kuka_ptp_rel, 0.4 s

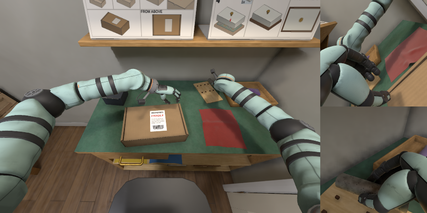R joints 57 49 -44 71 38 -72 143, 714 -358 73, 60 23 -77, 35 -94 0, 19, tips 14 25 104, 17 57 105, 3 56 104. L joints 79 42 -69 92 126 -40 -32, 496 -62 144, 2 -39 -92, -3 92 -39, 29, tips 12 -19 104, 18 -60 105, 3 -60 105. Torso joints 221. Base. Head 0 43. Camera 156 -1 538, 62 0 -79, 0 -100 0

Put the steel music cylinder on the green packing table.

R: PTP_REL {A1 -7.02, A2 10.69, A3 0.15, A4 15.85, A5 3.86, A6 5.65, A7 -5.17}
R: GRIP(4.3)
L: PTP_REL {A1 0.15, A2 0.06, A3 0.06, A4 0.00, A5 0.10, A6 -0.10, A7 0.08}
L: GRIP(28.8)
SET_torso({t1 -1.1})
